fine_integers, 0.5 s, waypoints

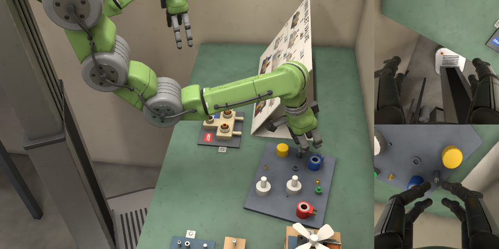R 583 -292 65, 29 1 -96, -2 100 0, 18, tips 18 -17 146, 18 17 147, -18 17 147, -18 -16 147. L 349 206 190, 0 0 -100, 0 -100 0, 126, tips 18 74 147, 18 -74 147, -18 -74 147, -18 74 147. Base. Camera 136 -987 908, 12 72 -69, 96 -25 -9
58283,-29222,6526,-237,28431,41,1777,1842,-1718,14633,1842,1660,14676,-1842,1706,14660,-1842,-1641,14655,34915,20555,19001,-31408,-3,37,12610,1842,7400,14657,1842,-7408,14654,-1842,-7408,14654,-1842,7408,14654,0,0,0

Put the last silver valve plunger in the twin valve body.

58406,-29122,4229,-238,28397,34,1778,1842,-1725,14632,1842,1607,14683,-1842,1717,14656,-1842,-1602,14687,34889,20562,19013,-31404,-4,48,12610,1842,7401,14657,1842,-7408,14653,-1842,-7408,14653,-1842,7408,14653,4,0,0
